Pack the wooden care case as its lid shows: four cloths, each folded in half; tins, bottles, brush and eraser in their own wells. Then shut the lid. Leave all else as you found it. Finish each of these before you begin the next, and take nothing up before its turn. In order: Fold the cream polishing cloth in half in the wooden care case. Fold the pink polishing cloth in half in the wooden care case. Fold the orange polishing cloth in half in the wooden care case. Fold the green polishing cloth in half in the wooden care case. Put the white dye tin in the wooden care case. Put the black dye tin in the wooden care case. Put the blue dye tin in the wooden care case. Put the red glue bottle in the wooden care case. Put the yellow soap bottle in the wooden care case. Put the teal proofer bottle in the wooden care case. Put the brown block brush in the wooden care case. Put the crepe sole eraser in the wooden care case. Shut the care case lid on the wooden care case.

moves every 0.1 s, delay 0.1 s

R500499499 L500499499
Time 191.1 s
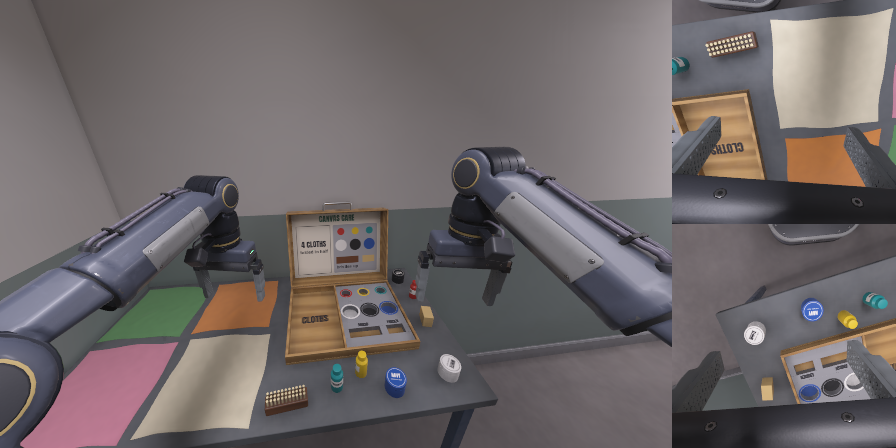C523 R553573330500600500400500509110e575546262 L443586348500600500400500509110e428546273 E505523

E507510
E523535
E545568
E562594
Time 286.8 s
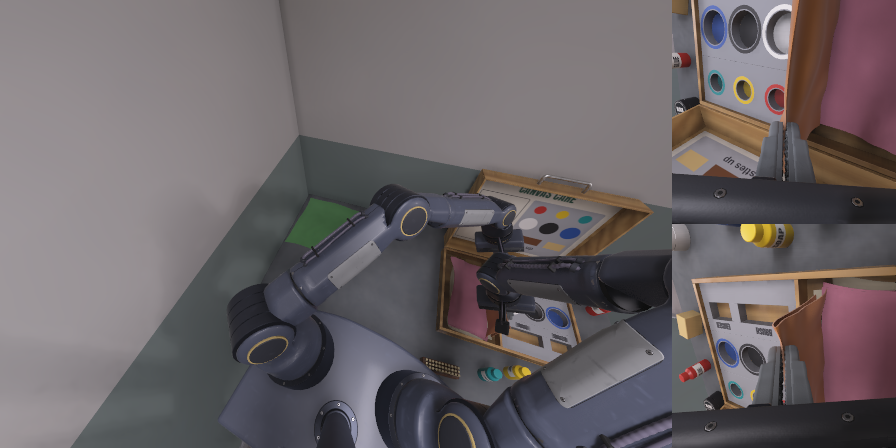C555 R616662287550585483420553527003e585542263 L629662329550585483419553526002e529586318 E526554

R488511504 L488511504
R488511504 L488511504
R488512503 L487512504
R487512503 L487511503
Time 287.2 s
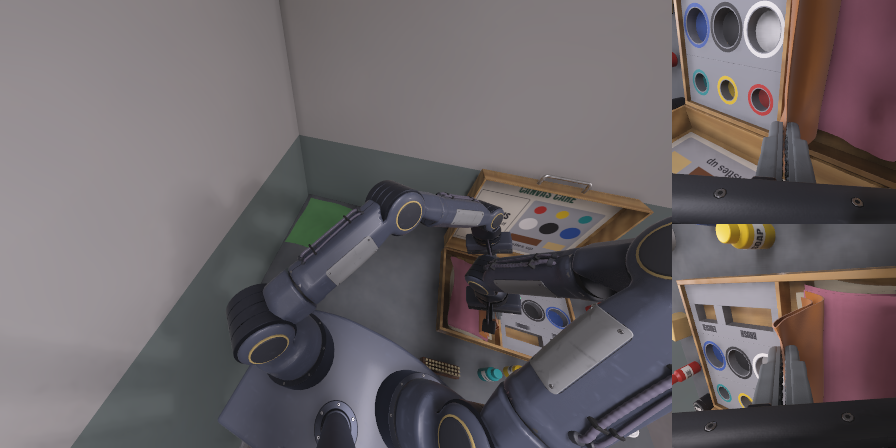C555 R612667289551585483420553527003e584545269 L625667330550585483419553527002e527585321 E526554

R486512503 L486512504
R486511504 L486511504
R486511504 L486511504
R486511503 L486511504
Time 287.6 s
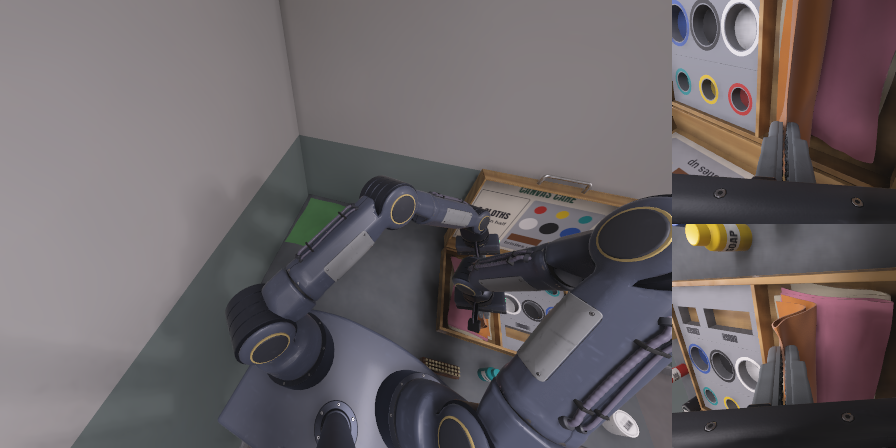C555 R606673290551585483420553527003e582549276 L620673332550585483420553527002e524585324 E526554

R487510503 L487510503
R487510503 L487509504
R487510503 L488509504
R487509504 L487509503
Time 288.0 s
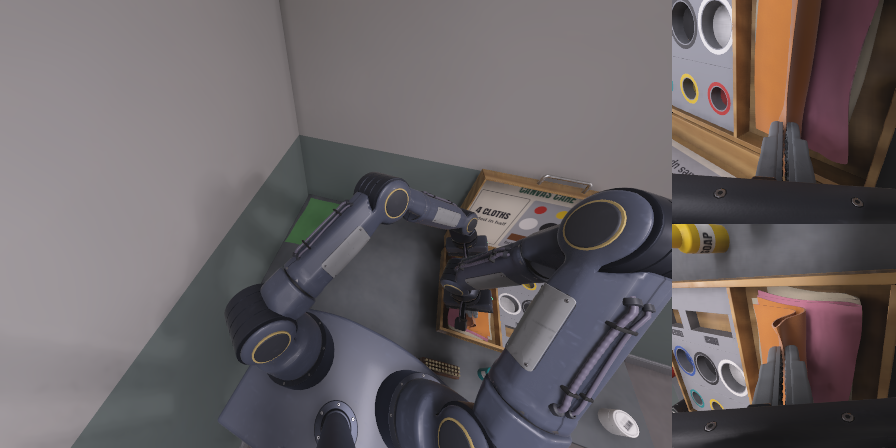C555 R601677292551585483420553527003e579552282 L615677333550585483419553526002e521585327 E526554

R487509504 L488508504
R488508503 L488508503
R489508503 L488508503
R490506502e499508508 L489506503
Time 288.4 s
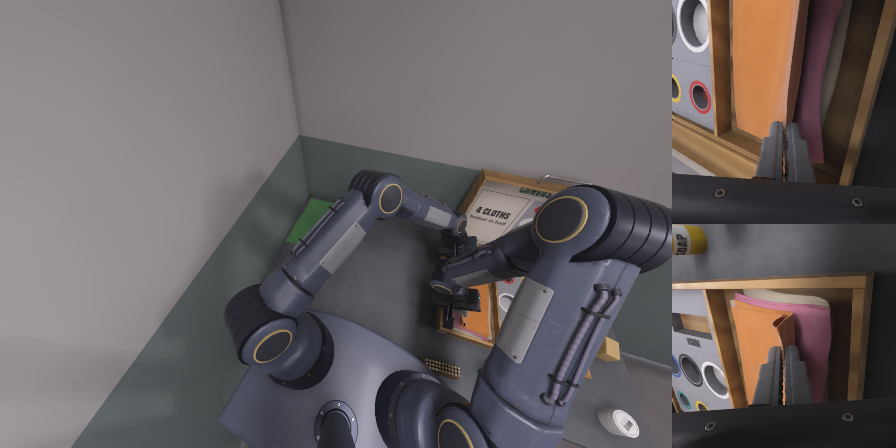C555 R597681294551585483420553527003e576556287 L610681335550585483420553527002e519586330 E526554

R491505501e500507506 L492504502
R494503501e499505504 L494503501
hold
hold
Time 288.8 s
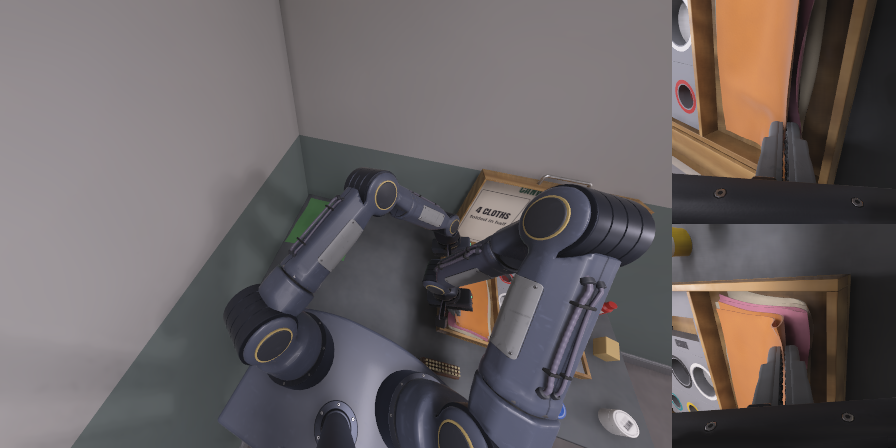C555 R593684295551585483420553527003e575558289 L607684336550585483419553527002e517586332 E526554

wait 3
L499500499
R500500499 L500500499
hold
hold
